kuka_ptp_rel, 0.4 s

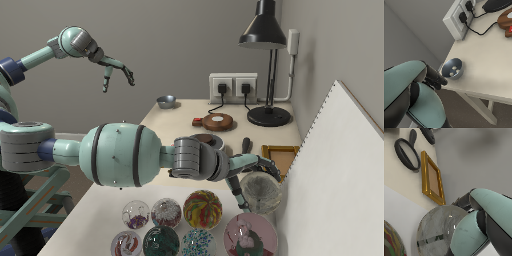R joints -45 102 31 48 145 -35 -82, 535 -808 65, 35 -41 -84, 93 29 24, 95, tips 15 -7 124, 22 106 124, 5 101 126, -12 96 122. L joints 105 14 -81 103 69 -98 86, 508 -46 142, 0 0 -100, -100 0 0, 96, tips 15 12 123, 21 -106 124, 4 -106 125, -13 -107 122. Torso joints 162. Camera 137 -1175 509, 48 76 -45, 83 -56 -6

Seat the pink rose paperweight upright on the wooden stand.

R: PTP_REL {A1 1.10, A2 -0.64, A3 4.03, A4 0.76, A5 -7.54, A6 -2.13, A7 4.78}
R: GRIP(80.2)
L: PTP_REL {A1 -0.22, A2 0.09, A3 -0.16, A4 0.26, A5 -0.22, A6 0.12, A7 0.20}
SET_torso({t1 2.6})
